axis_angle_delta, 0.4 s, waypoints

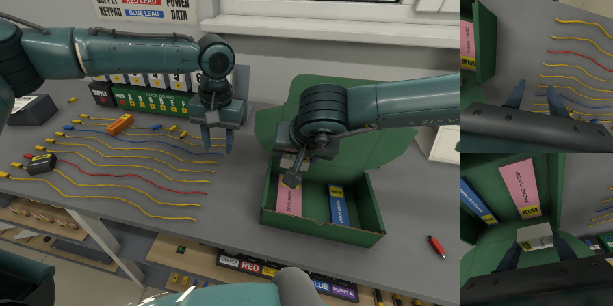R 488 -34 115, 51 1 -86, -2 100 0, 61. L 477 148 112, -1 0 -100, -1 100 0, 43. Base. Head 15 43. Camera 110 21 448, 71 19 -68, 26 -97 0

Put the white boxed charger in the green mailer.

right position: -0.6 -0.7 -3.3; rotation: 0.46 -0.56 0.69 0.6; gripper: 5.3
left position: 0.0 0.0 0.0
base: 0.0 0.0 0.0
